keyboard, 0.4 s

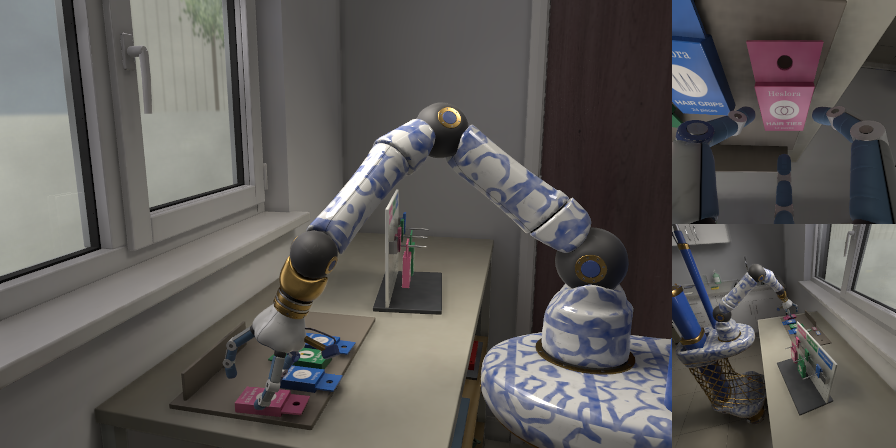R -143 450 842, -41 91 8, -62 -22 -75, 74, tips 0 -45 147, 38 22 147, -39 23 146. Base. Camera 1351, 0 21 98, 100 2 0

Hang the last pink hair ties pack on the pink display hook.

> a1 f11
